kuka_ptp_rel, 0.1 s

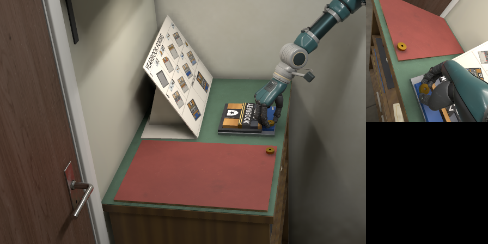R joints 23 98 -59 119 86 -20 -11, 380 -338 37, -1 -1 -100, 84 53 -1, 18, tips 15 31 124, 24 64 126, 7 63 125, -10 41 57, -21 41 52. Torso joints 738. Base. Camera 476 1348 1096, 9 -85 -52, -99 -6 -9

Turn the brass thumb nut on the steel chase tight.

PTP_REL {A1 6.66, A2 -0.11, A3 -6.60, A4 1.49, A5 -10.39, A6 -1.20, A7 12.97}
GRIP(3.0)
SET_ring({ring_x -0.9, ring_y 0.8, ring_z -0.4})
SET_little({little_x -0.4, little_y 0.9, little_z -1.1})
